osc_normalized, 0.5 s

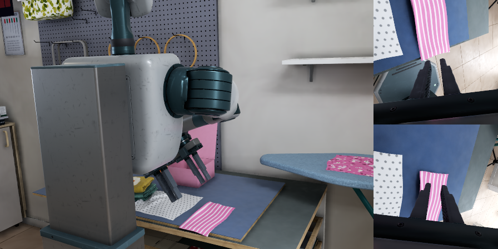R 587 52 124, 1 -56 -83, 2 -83 56, 23. L 367 62 124, 0 -56 -83, -5 -83 56, 20. Base. Camera -723 -638 657, 85 50 -20, 50 -87 -4

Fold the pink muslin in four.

[-0.093, -0.206, -0.010, 0.178, 0.041, 0.321, 0.64, -0.025, 0.011, -0.022, 0.135, -0.220, -0.262, 0.64, 0.000, 0.000, 0.000]
